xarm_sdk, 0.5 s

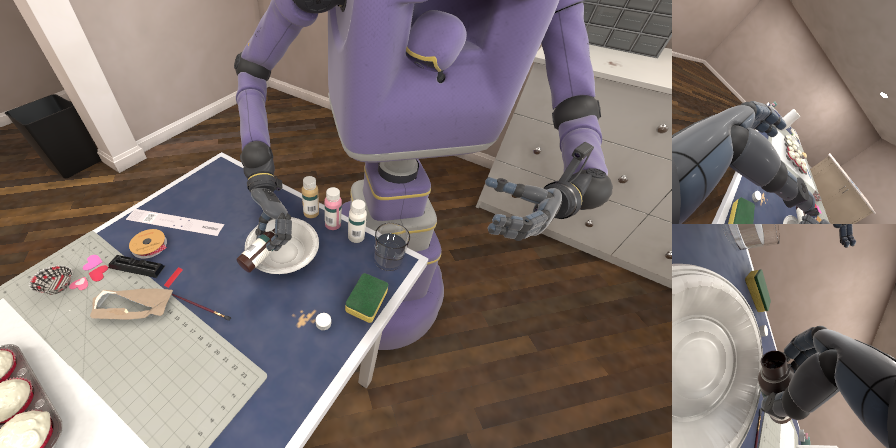R 339 -411 88, 57 -37 -73, 73 63 25, 34, tips 17 8 106, 26 58 107, 7 58 107. L 501 -23 304, -35 -94 4, -94 35 0, 83, tips 17 11 104, 26 -92 107, 7 -92 107. Camera 870 -346 689, -68 11 -72, 16 99 1
right.set_servo_cartesian([338.7, -410.8, 88.3, 160.9, 39.1, 118.4])
right.set_gripper_position(349)
right.move_thumb(17.0, 8.4, 105.7)
right.move_index(26.3, 57.9, 106.5)
right.move_middle(7.2, 58.0, 106.5)
left.set_servo_cartesian([500.7, -22.9, 304.1, -1.4, -87.8, 70.9])
left.set_gripper_position(850)
left.move_thumb(16.8, 10.8, 104.2)
left.move_index(26.3, -91.8, 106.5)
left.move_middle(7.2, -91.8, 106.5)

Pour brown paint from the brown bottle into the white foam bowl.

right.set_servo_cartesian([338.7, -410.7, 88.6, 160.9, 39.1, 118.5])
right.set_gripper_position(196)
right.move_thumb(18.7, 33.8, 101.1)
right.move_index(26.3, 41.2, 99.7)
right.move_middle(7.2, 48.2, 103.2)
left.set_servo_cartesian([500.6, -22.9, 304.2, -0.6, -87.8, 70.1])
